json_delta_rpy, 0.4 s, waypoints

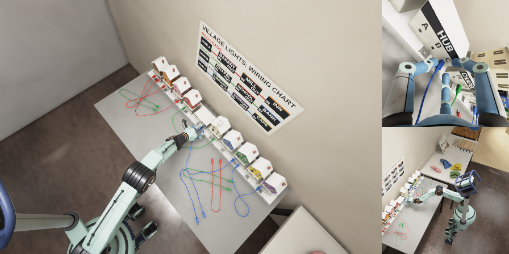R 774 156 76, 88 -4 -48, 20 -87 44, 32, tips 0 -25 146, 20 11 146, -21 13 146. Base. Camera 387 -84 1247, 27 23 -93, 74 -67 5

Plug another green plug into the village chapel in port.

{"arm": {"position": {"x": -62.3, "y": -143.2, "z": 28.8}, "rotation": {"roll": 0.0, "pitch": 3.4, "yaw": -24.8}, "grip": 0.24, "thumb": {"thumb_x": 0.0, "thumb_y": -0.1, "thumb_z": -0.4}, "index": {"index_x": 1.1, "index_y": 1.1, "index_z": 1.0}, "middle": {"middle_x": -0.4, "middle_y": -0.3, "middle_z": 0.2}}}
